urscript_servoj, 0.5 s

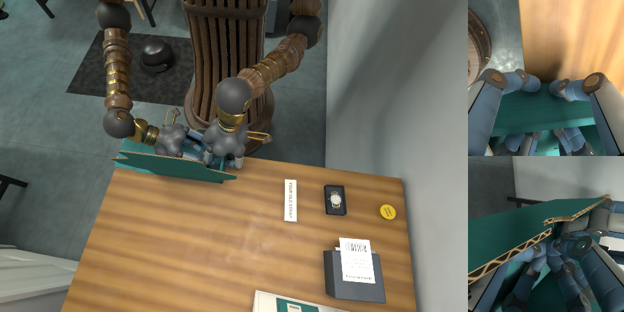R joints 37 18 -61 85 66 -74 -28, 611 75 823, -2 80 -59, 70 44 57, 1, tips 0 -11 176, 10 0 175, 1 10 175, -9 0 175. L joints 50 17 -70 107 20 -101 -107, 609 130 833, 14 -12 -98, 69 72 1, 27, tips 0 21 176, 27 3 175, 2 -26 174, -23 -1 174. Torso joints 442. Base. Camera 881 234 1531, -38 -10 -92, -17 98 -4
servoj([0.6536, 0.3216, -1.0726, 1.4904, 1.1605, -1.2999, -0.4872]) # right
rq_move(253) # right
set_thumb([0.000, -0.011, 0.176]) # right
set_index([0.010, 0.000, 0.175]) # right
set_middle([0.001, 0.010, 0.175]) # right
set_ring([-0.009, 0.000, 0.175]) # right
servoj([0.8683, 0.2931, -1.2179, 1.8630, 0.3429, -1.7696, -1.8722]) # left
rq_move(220) # left
set_thumb([0.000, 0.021, 0.176]) # left
set_index([0.027, 0.003, 0.175]) # left
set_middle([0.002, -0.026, 0.174]) # left
set_ring([-0.023, -0.001, 0.174]) # left
set_torso([0.442])
set_base([0.000, 0.000, 0.0000])

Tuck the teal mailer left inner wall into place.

servoj([0.6364, 0.3249, -1.0699, 1.4818, 1.1717, -1.2920, -0.4823]) # right
rq_move(255) # right
set_thumb([0.000, 0.002, 0.168]) # right
set_index([-0.009, 0.000, 0.162]) # right
set_middle([0.000, -0.010, 0.162]) # right
set_ring([0.009, 0.000, 0.162]) # right
servoj([0.9155, 0.2724, -1.1682, 1.8928, 0.4662, -1.7600, -1.9391]) # left
rq_move(228) # left
set_thumb([0.000, 0.015, 0.174]) # left
set_index([0.028, 0.003, 0.176]) # left
set_middle([-0.001, -0.024, 0.174]) # left
set_ring([-0.023, -0.001, 0.175]) # left
set_base([0.000, 0.000, 0.0001])
